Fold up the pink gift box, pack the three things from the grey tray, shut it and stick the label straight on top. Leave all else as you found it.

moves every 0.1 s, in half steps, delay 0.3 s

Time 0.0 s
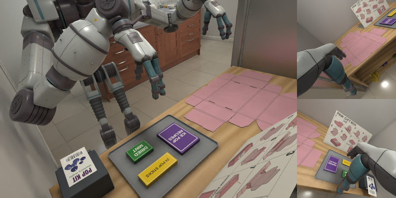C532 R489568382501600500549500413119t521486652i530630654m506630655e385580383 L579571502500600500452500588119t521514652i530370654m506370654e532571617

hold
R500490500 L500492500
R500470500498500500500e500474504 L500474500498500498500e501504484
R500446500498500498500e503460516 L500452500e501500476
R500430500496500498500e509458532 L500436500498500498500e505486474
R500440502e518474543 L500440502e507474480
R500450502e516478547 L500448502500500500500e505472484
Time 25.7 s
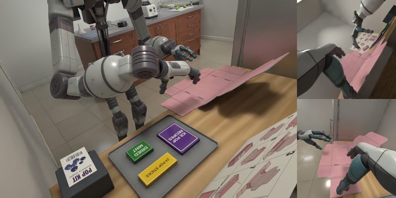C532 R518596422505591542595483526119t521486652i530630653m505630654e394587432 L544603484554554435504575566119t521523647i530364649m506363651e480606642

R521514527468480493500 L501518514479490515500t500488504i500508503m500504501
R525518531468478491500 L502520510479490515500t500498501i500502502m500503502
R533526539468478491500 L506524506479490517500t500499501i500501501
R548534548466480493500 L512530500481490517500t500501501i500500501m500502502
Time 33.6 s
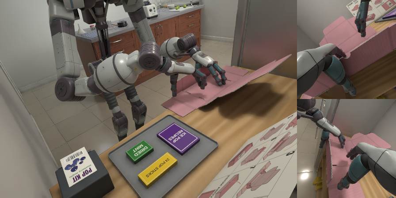C532 R529607431517598511598482509107t522495654i530623655m506623654e391598443 L564623465517596476444529578119t521514652i530370653m506367654e493619594

R485492479518534495500t500508501i500495501m500497500e489524534 Lt500494502i500502501m500505501
R485492479518534497500t500501500i500497500e493524536 Lt500493502
R487496480520536497500t500502500i500496500m500496500 Li500503501
R493494478518536497500t499500499i500497499 Lm500507501
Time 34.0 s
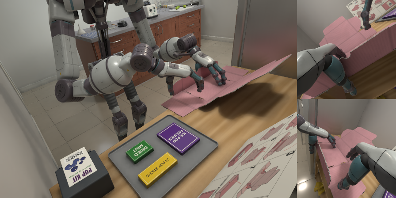C532 R525605427524595519596480481101t522498654i530619655m506618654e387602449 L564623465517596476444529578119t522514652i530370653m506368654e493619594

R497498480518534497500t500502499i500497500m500496500 Lt499501500
R501498480518534497500i500498500 Lm500506501
R505500482518534497500t500502500i500497500 Lt499502499i500501500
R507502482518536497500t500510501i500492500m500496500
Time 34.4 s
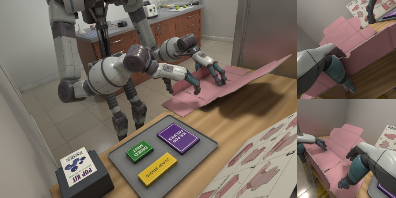C532 R523603422532591525586482453093t521501654i530614655m506615655e387607457 L564623465517596476444530578118t522507654i530371654m506367654e493619594

R511500482518536495500t500503500i500498500m500497500 Lt500502499
R513502482518536495500t500502500i500499500m500499500 Li500500501
R515504481518534497500t500505500i500497500m500497500e527512529 Lm500505501
R515504481518534497500t500501500i500498500e518504513
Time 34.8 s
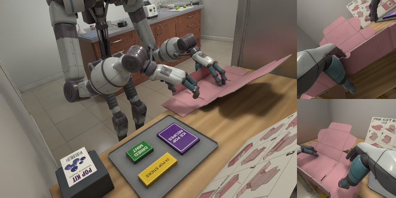C532 R524603418541587528572489431083t522507654i530608655m506611655e391611465 L564623465517596476444529578119t521509653i530371653m506368654e493619594

R515504481518536497500t500503500i500498500m500498500e508498498
R515504481518536497500t500509500i500494500m500496500e508498496
R513504482518536497500t500501500i500498500m500497500e508496490
R513504483518534497500t500501500i500498500m500498500e512496494
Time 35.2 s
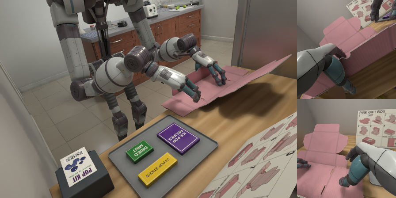C532 R526603415549582529555496417077t522510654i529606655m506608655e395612469 L564623465517596476444529578119t521511652i530371653m506367654e493619594

R513504483518534497500t500504500i500496500m500496500e510494490
R515502481518536497500t500499500i501500500m499500500e516494489
R515504481518536497500t500503500i500497500m500498500e515492485
R517504483520536497500t500499500i501500500m500499500e520492489
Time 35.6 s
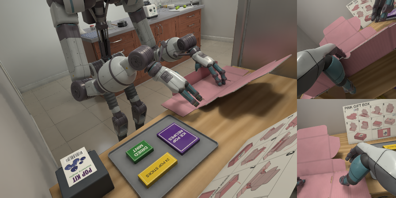C532 R529603411558577526533507406071t522513654i529603655m506605655e397612468 L564623465517596476444529578119t521511652i530371653m506367654e493619594

R519510483518534497500t500502500i500498500e515488479
R531524485516530497500t500507499i500495499m500497499e513484470
R536540487514526497500t500501500i500499500m500498500e519488479
R528530493t500504500i500497500m500497500
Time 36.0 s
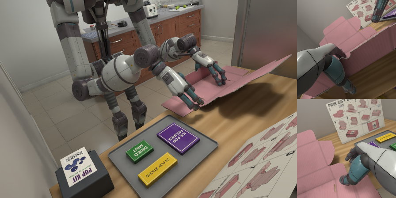C532 R532603407566572521509520402067t522515654i530601655m506603655e400610465 L564623465517596476444529578119t521511652i530371653m506367654e493619594

R512514498502506500500t500497500i500502500m500499500
hold
R500502500i500502500
hold
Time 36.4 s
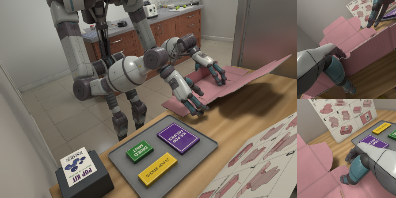C532 R539609405570569516493529405062t522518653i530599655m506601654e403608462 L564623465517596476444529578119t521511652i530371653m506367654e493619594

R520504513e505490484
R555508536e523482473
R552506554500502500500e521484481
R508504562500504500500e494504508
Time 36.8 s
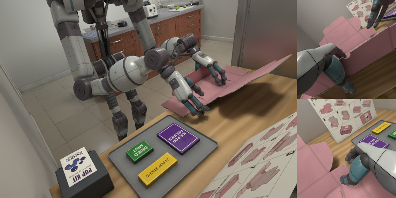C532 R539609405570569515492529405064t522516653i530600654m506600654e404608462 L564623465517596476444529578119t521511652i530371653m506367654e493619594

R470494561500508500500e471514515
R464486557502510500500e474512513
R484476555502510500500e496508512
R504472548500508500500e516500507
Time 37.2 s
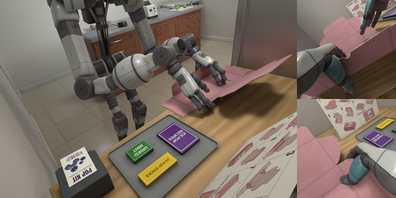C532 R546609414570570514491529405064t522516653i530600654m506600654e406606460 L564623465517596476444529578119t521511652i530371654m506368654e493619594

R520476547500508502500m500499500e526492493
R530478545500510500500e533482479
R542486543500510500500e543482484
R549498538500510500500i500498500e554490506
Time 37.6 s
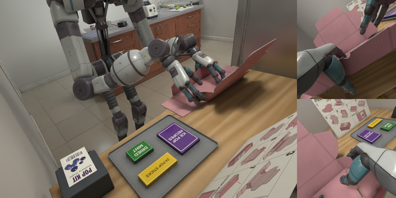C532 R541605425572569509484529406065t522516653i530601655m506601654e404608462 L564623465517596476444529578119t521511652i530370653m506367654e493619594

R545504528500508502500i500497500
R525504517
R496506490500498500500
R467510461502492500500i500498500
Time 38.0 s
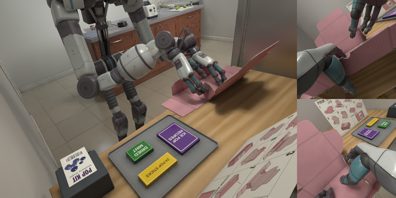C532 R549602433572569504477529407065t522516653i530602655m506600654e412605460 L564623465517596476444529578119t521511652i530371653m506367654e493619594

R448516442502488500500e431498463
R444516436500486500500e420492457
R450498450496482498500i500501500e422488455
R461458469490472494500
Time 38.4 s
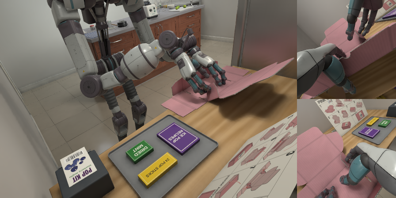C532 R549603433572570504477529407064t522516653i530599655m506600654e412605461 L564623465517596476444530578119t521511652i530371653m506367654e493619594

R464438495486466493500
R458438514482464493500i500501500
R445462536482464493500e407480469
R432484557482464493500e385484482
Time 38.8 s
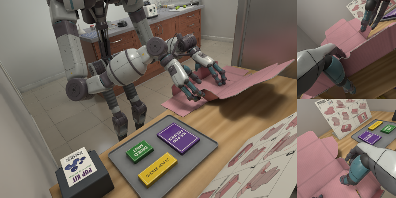C532 R539602423572569511490526404064t522516653i530599655m506600654e397603451 L564623465517596476444530578119t521511652i530371653m506367654e493619594

R421500573484464491500e372484493
R417508581484462491500e368480499
R417508583484462491500e368470499
R417508583484464493500e372460499
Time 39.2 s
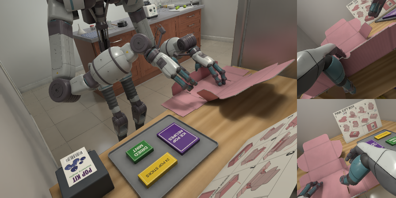C532 R529593430571568520515512402064t522516653i530600655m506600654e379599445 L564623465517596476444530578119t521511652i530371653m506367654e493619594

R425522575484464493500e382456500
R440548564484464493500e398458504
R462580547486468493500e422470509
R483602529488474494500e450484512
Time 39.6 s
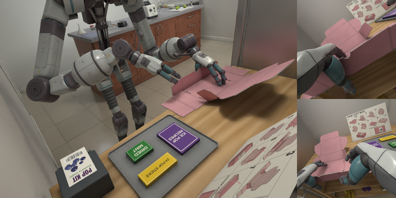C532 R510593449568567529542497409064t522516653i530600655m506600654e348591445 L564623465517596476444529578119t521511652i530371653m506367654e493619594

R495594514494480496500
R500552502
R500516498
R500502500500500500500
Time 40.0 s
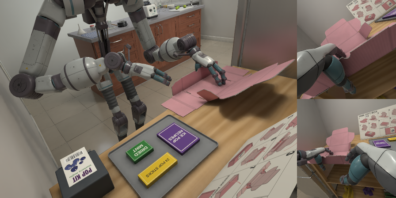C532 R503609458565567536559485421064t522516653i530600655m506600654e337588447 L564623465517596476444529578119t521511652i530370653m506367654e493619594

hold
hold
hold
hold
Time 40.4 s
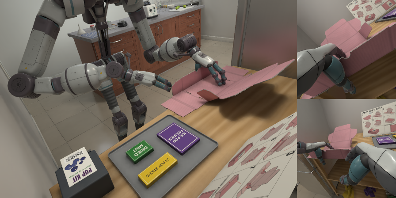C532 R503613458564567538562484423064t522516653i530600655m506600654e337587447 L564623465517596476444529578119t521511652i530370653m506367654e493619594

R504500498
hold
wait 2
R511500484
R521500467
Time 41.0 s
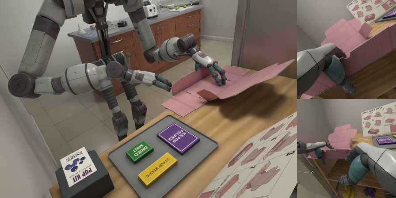C532 R503613458564567538562484423064t522516653i530600655m506600654e337587447 L564623465517596476444529578119t521511652i530370653m506367654e493619594

R526498457
R528500457
R537498459
R547498460m500501500
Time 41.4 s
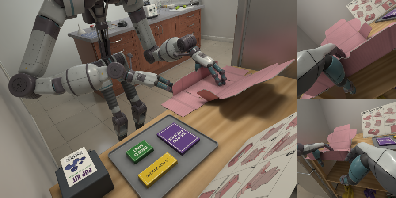C532 R506613454564567538562484423064t522516653i530600655m506600654e339587445 L564623465517596476444529578119t521511652i530370653m506367654e493619594

R553498470e551506478
R553498482e551510484
R554500494i500502500e554516494
R554498506e554522502
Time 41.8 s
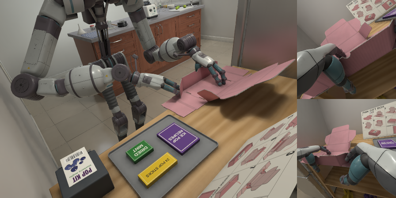C532 R515612445564567538562485423063t522516653i530599654m506600654e348586439 L564623465517596476444529578119t521511652i530370653m505367654e493619594

R553500520i500503500e554526510
R547502534e549530518
R540500543e541532525
R528502551e531532529
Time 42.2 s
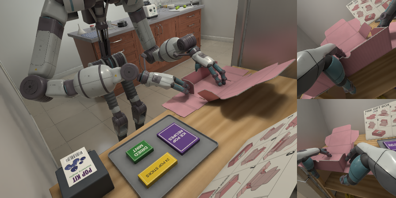C532 R525612446564567538562485423064t522516653i530600654m506600654e359590439 L564623465517596476444529578119t521511652i530370653m505367654e493619594

R512504560e517532535
R500504564e503530538
R496502544e499518526
R499500516i501499500
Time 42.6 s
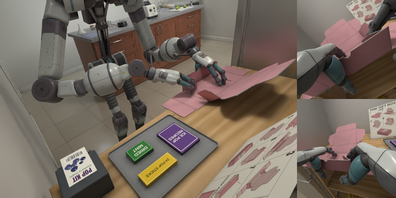C532 R531612456564567538562485423065t522516653i530602654m506600654e366596444 L564623465517596476444530578119t521511652i530370653m506367654e493619594

R497500474i501497500
R494502448i501497501
R491498430i500497501
R488498432
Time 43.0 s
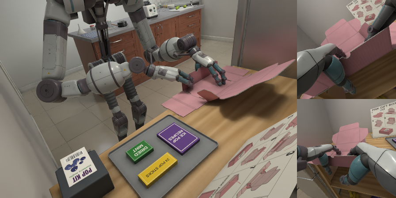C532 R530612461564567537561484423066t522516653i530603654m506600654e365599448 L564623465517596476444530578119t521511652i530370653m506367654e493619594

R476498447
R461502465i500500499e457472480
R453500476e449472486
R453502478e452474488
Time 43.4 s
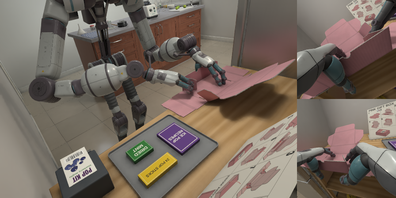C532 R528612449564567538562485423064t522516653i530599655m506600654e363593441 L564623465517596476444530578119t521511652i530370653m506367654e493619594

R471500485e470482493
Re488494498
hold
R502502500
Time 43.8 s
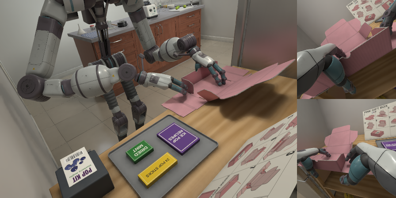C532 R518612444564567538562484423064t522516653i530600654m506600654e352587438 L564623465517596476444530578119t521511652i530370653m505367654e493619594

hold
hold
hold
R502500500e501520520
Re504538544
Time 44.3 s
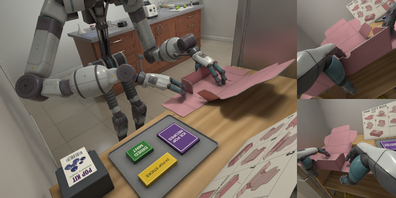C532 R518612443564567538562484423064t522516653i530600654m506600654e352587438 L564623465517596476444530578119t521511652i530370653m506367654e493619594

R502502502e504550560
Re508550564
R502502502e510552566
Re515552570
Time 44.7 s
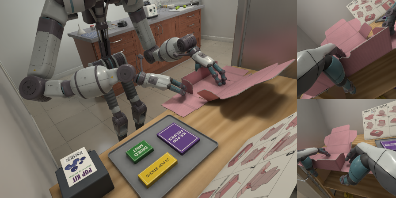C532 R518612443564567538562485423064t522516653i530600654m506600654e352590442 L564623465517596476444530578119t521511652i530370653m506367654e493619594

Re519550573
R504500500e523548575
Re527548579
Re531546583
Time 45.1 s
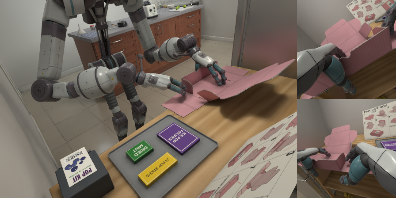C532 R518612443564567538562485423064t522516653i530600654m506600654e354600454 L564623465517596476444530578119t521511652i530370653m506367654e493619594

R502500502e535544585
Re539540587
Re545538588
R504500500e549534588
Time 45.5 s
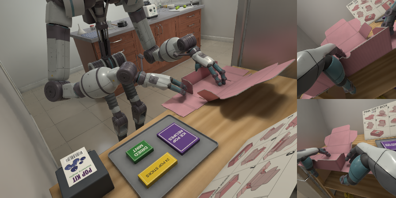C532 R518612443564567538562485423064t522516653i530600654m506600654e359610470 L564623465517596476444530578119t521511652i530370653m506367654e493619594

R502502500500500500500e538524565
R502500500e519510531
Re504502508
hold
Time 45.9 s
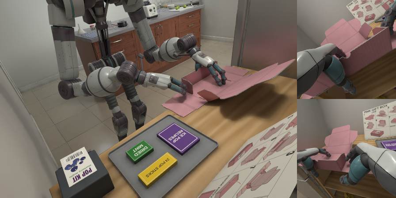C532 R519612443564567538561485423064t522516653i530600654m506600654e368617487 L564623465517596476444530578119t521511652i530370653m506367654e493619594

hold
hold
R500496492502498500500t500498500i499503500m500502500
R497490482504496500500i499502500
R495488476504496500500t500495500i500505500m500505500
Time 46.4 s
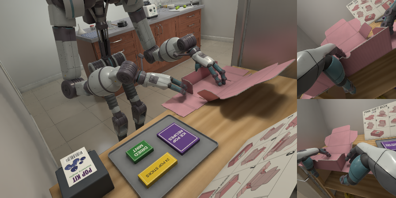C532 R518612443564567538561485423064t522516653i530600654m506600654e371618491 L564623465517596476444530578119t521511652i530370653m506367654e493619594

R495488478504496500500t500499500i500501500m500501500
R497488480506494500500t500496500i500504500m500504500
R499488478506494500500t500499500i500501500m500501500
R499492478506496500500t500495500i500505500m500504500
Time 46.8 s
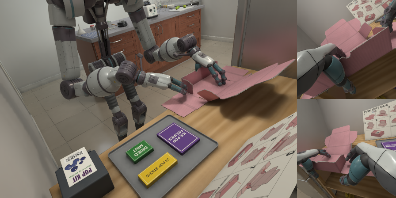C532 R518611441563566540563486424068t522514653i530602654m506603654e370617487 L564623465517596476444530578119t521511652i530370653m506367654e493619594

R499492478504496500500t500499500i500501500m500501500
R501494480504496500500t500496500i500504500m500504500
R505496480504496500500t500499500i500501500m500501500
R509500480506496500500t500495500i500504500m500504500
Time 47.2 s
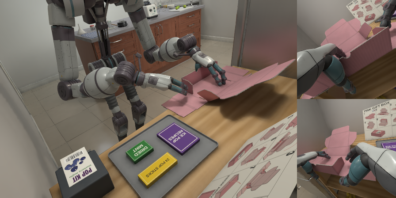C532 R517608437562564545566489426076t521510653i530606654m506606654e370615479 L564623465517596476444530578119t521511652i530370653m506367654e493619594

R511500480504496500500t500499500i500501500m500501500
R511502480504496500500t500496500i500504500m500504500
R511502482504496500500t500499500i500501500m500501500
R513502482504496500500t500495500i500504500m500505500
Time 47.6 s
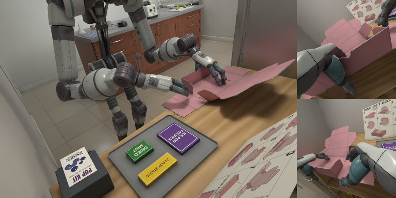C532 R518607433561563549568491427082t521507653i530609654m506609654e372614474 L564623465517596476444530578119t521511652i530370653m506367654e493619594

R513506482504496500500t500498500i500501500m500501500
R513504480t500496500i500504500m500504500
R513504480504498500500t500499500i500502500m500501500
R513504480504498500500t500495500i500505500m500505500
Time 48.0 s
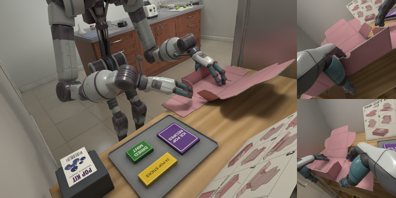C532 R520607430559561552570493429086t521505653i530611655m506611654e374613471 L564623465517596476444530578119t521511652i530370653m506367654e493619594

R513502480504496500500t500498500i500501500m500502500
R511504482504496502500t500496500i500504500m500505500
R513504482504496500500t500499500i500502500m500502500
R513504480504496500500t500495500i500505500m500505500
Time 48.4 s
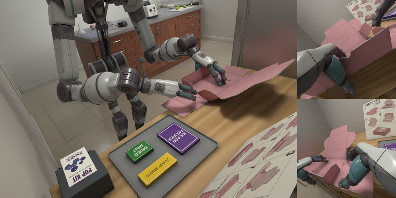C532 R523608426558560555572494430094t521501653i530615655m506615654e377611467 L564623465517596476444530578119t521511652i530370653m506367654e493619594

R513504480t500498500i500502500m500501500
R513502480502498500500t500496500i500504500m500504500
R513504482504498500500t500499500i500501500m500502500
R513504482504496500500t500495500i500505500m500505500
